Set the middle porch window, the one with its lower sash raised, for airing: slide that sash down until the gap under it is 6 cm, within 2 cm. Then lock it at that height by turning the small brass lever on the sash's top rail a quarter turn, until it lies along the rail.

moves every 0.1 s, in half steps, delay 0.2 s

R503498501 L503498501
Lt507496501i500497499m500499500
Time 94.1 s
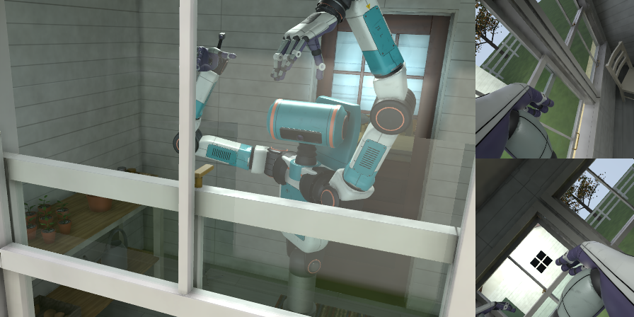C516 R484517596551493414414488450093t515490622i521603619m504605623r487605619l472601598e457601662 L534521502500600500591500542093t515510622i521397619m504395623r487394619l472398598e597542523

R500500500 Lt534477502i501491496m500490498r500496499
Lt556447489i503477487m500481494r498486493l497496497
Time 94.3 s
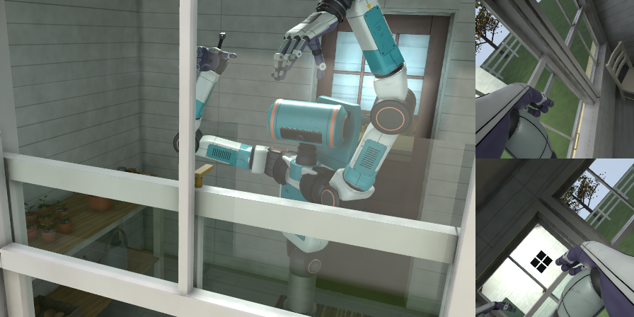C516 R484517596551493414414488450093t515490622i521603619m504605623r487605619l472601598e457601662 L534521502500600500591500542093t515510622i521397619m504395623r487394619l472398598e597542523

Lt552421469i505470479m500465482r497476485l494491493
Lt517412454i504474478m501469481r496470477l491485487
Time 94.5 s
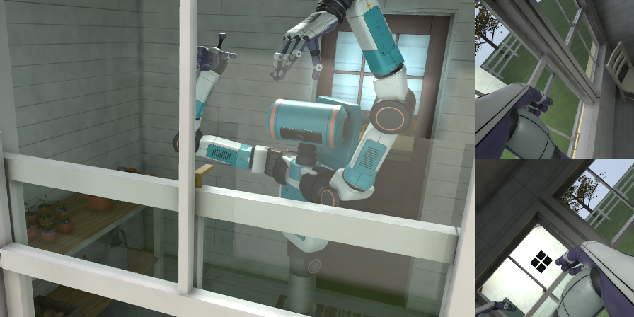C516 R484517596551493414414488450093t515490622i521603619m504605623r487605619l472601598e457601662 L534521502500600500591500542093t535499625i522391617m504390622r487392619l472398598e597542523

Lt485432460i503485485r497478480l491485485
Lt480465480i501497497m500491492r498493493l495494493
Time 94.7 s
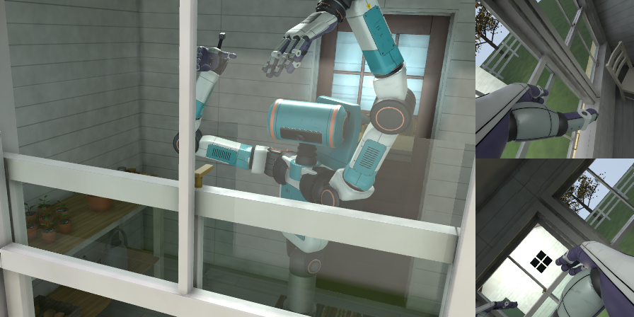C516 R484517596551493414414488450093t515490622i521603619m504605623r487605619l472601598e457601662 L534521502500600500591500542065t578449606i525370604m504368613r485376610l468392594e597542523

Lt487490496i499505505r499498498l498498498
Lt496507506i493526521m499518513r500506506l500502502
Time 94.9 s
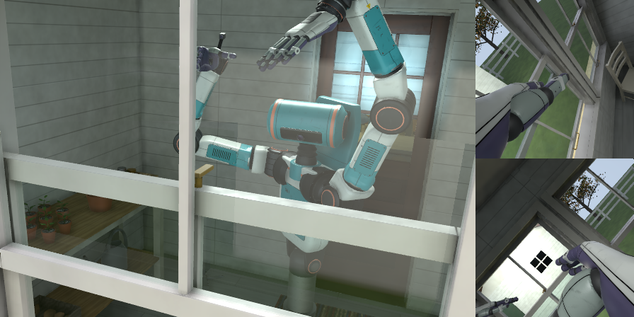C516 R484517596551493414414488450093t515490622i521603619m504605623r487605619l472601598e457601662 L534521502500600500591500542030t567404578i526361594m505356603r483361596l462382585e597542523

Lt491522512i491556527m499566521r502545521l501515511
Lt481535510i493574519m501596500r506589508l509556516
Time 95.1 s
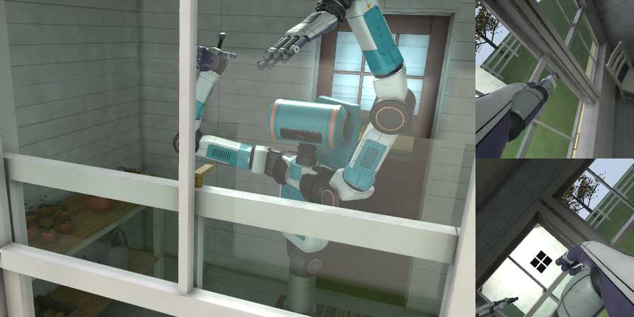C516 R484517596551493414414488450093t515490622i521603619m504605623r487605619l472601598e457601662 L534521502500600500591500542025t560400577i526365598m504354601r483362597l461382585e597542523

Lt469544499i497560506m503587472r508595477l516577496
Lt472536492m502549466l517567475
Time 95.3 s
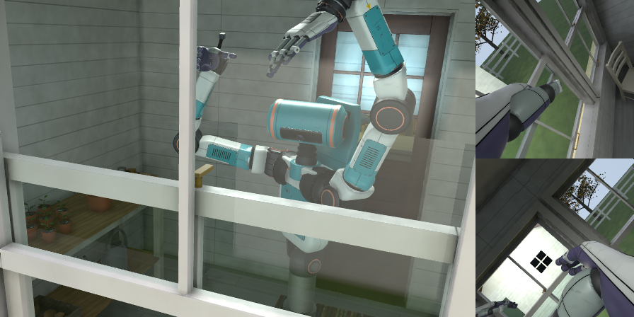C516 R484517596551493414414488450093t515490622i521603619m504605623r487605619l472601598e457601662 L534521502500600500591500542001t554412587i518399620m503394622r484386613l462391592e597542523

Lt482522494m501517479l513532475
Lt491509496i500504499m501505492r501505490l507508487
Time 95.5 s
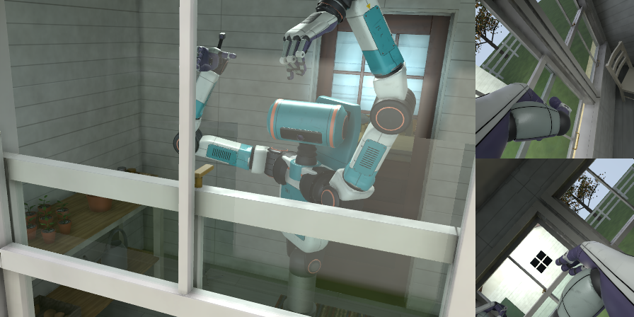C516 R484517596551493414414488450093t515490622i521603619m504605623r487605619l472601598e457601662 L534521502500600500591500542000t536438586i517440622m505455601r489456600l468449596e597542523

Lt496504498i500504499r500503493l502503494
L495502494498498501500i501504499m500501498l502502494
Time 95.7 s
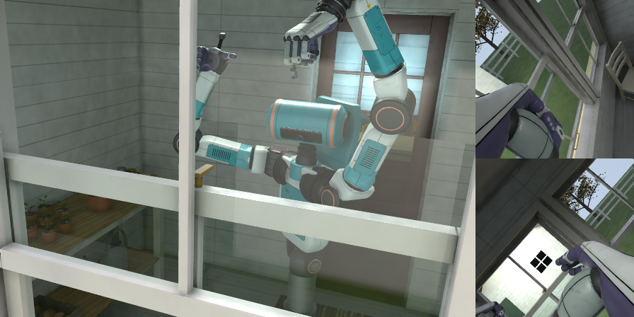C516 R484517596551493414414488450093t515490622i521603619m504605623r487605619l472601598e457601662 L534521502500600500591500542000t524452581i517446620m506462590r491466584l479466577e597542523

L487504482497496504500l501501495
L474508464496494506500l500500498
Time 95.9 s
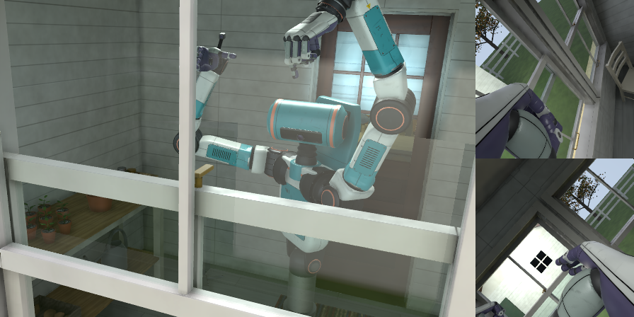C516 R484517596551493414414488450093t515490622i521603619m504605623r487605619l472601598e457601662 L534521502500600500591500542000t522454580i517448620m506464588r491468580l480467574e597542523

L461512445493490508500
L452516432489486510500
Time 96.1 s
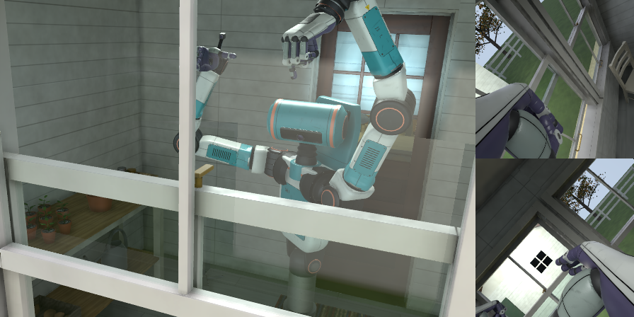C516 R484517596551493414414488450093t515490622i521603619m504605623r487605619l472601598e457601662 L532522499498600499590502544000t522455580i518450619m506464587r491469578l481468571e596542523

L447518425490484511500
L446518424489484514500
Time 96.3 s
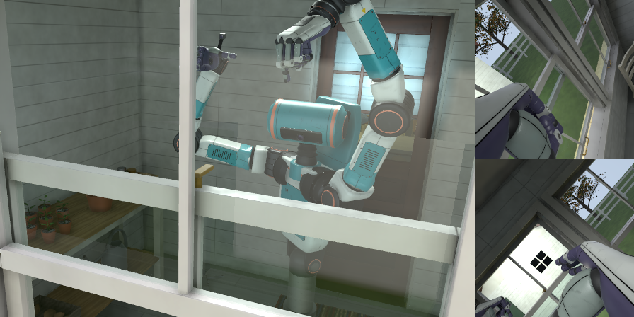C516 R484517596551493414414488450093t515490622i521603619m504605623r487605619l472601598e457601662 L527523492495600495588506547000t522455580i518450619m506464587r491469578l480468571e595543521

L444518423489486514500e477518469
L444518423488484512500e470518470
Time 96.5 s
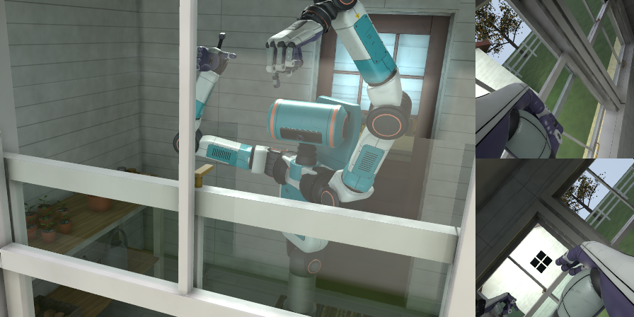C516 R484517596551493414414488450093t515490622i521603619m504605623r487605619l472601598e457601662 L520525483492599491584512552000t522455580i518450619m506464587r491469578l480468571e593544518

L444518423488484512500
L444518423488484512500
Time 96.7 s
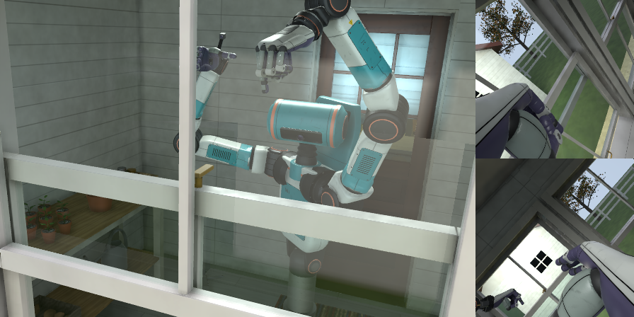C516 R484517596551493414414488450093t515490622i521603619m504605623r487605619l472601598e457601662 L514527474487598486581518556000t522455580i518450619m506464587r491469578l480468571e590546515

L445518424488484512500
L445516424487484515500
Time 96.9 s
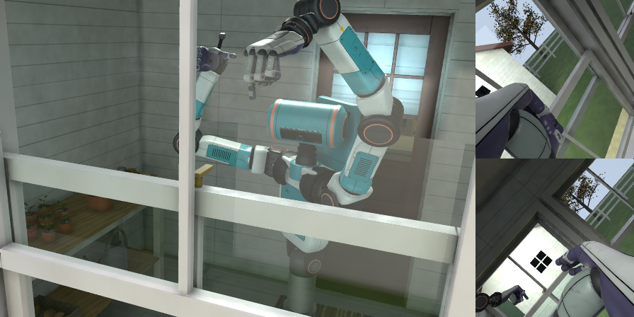C516 R484517595551493414414488450093t515490622i521603619m504605623r487605619l472601598e457601662 L507530465484597481576524560000t522455580i518450619m506464587r491469578l480468571e587547513

L444516423487484515500e458520476
L444518423488484512500
